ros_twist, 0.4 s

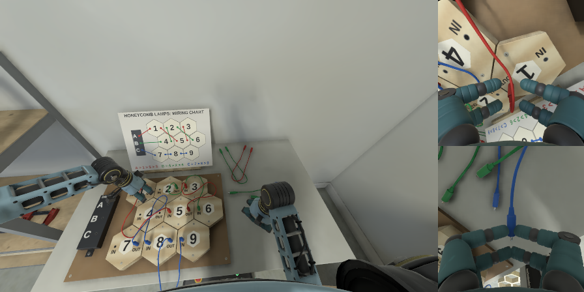R 288 -162 65, 2 7 -100, -68 -73 -6, 5, tips 19 -10 108, 19 11 108, -19 5 107, -19 -5 107. L 442 290 65, 15 -14 -98, 71 71 1, 24, tips 19 20 109, 19 -20 109, -19 -20 109, -19 20 109. Base. Head -5 48. Camera 131 -4 671, 67 -6 -74, -9 -100 0

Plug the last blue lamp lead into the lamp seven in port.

right_twist: {linear: {x: 0.067, y: -0.053, z: 0.192}, angular: {x: 0.41, y: -0.35, z: 0.93}}
right_gripper: {position: 0.000}
right_thumb: {thumb_x: 0.000, thumb_y: 0.000, thumb_z: 0.000}
right_index: {index_x: 0.000, index_y: 0.000, index_z: 0.000}
right_middle: {middle_x: 0.000, middle_y: 0.000, middle_z: 0.000}
right_ring: {ring_x: 0.000, ring_y: 0.000, ring_z: 0.000}
left_twist: {linear: {x: -0.008, y: -0.064, z: 0.198}, angular: {x: 0.00, y: 0.02, z: -0.40}}
left_gripper: {position: 0.032}
left_thumb: {thumb_x: 0.000, thumb_y: 0.015, thumb_z: 0.000}
left_index: {index_x: 0.000, index_y: -0.012, index_z: 0.000}
left_middle: {middle_x: 0.000, middle_y: -0.012, middle_z: -0.002}
left_ring: {ring_x: 0.000, ring_y: 0.013, ring_z: 0.000}
cmd_vel: {linear: {x: 0.000, y: 0.000}, angular: {z: 0.000}}
head: {pan: 0.00, tilt: 0.00}
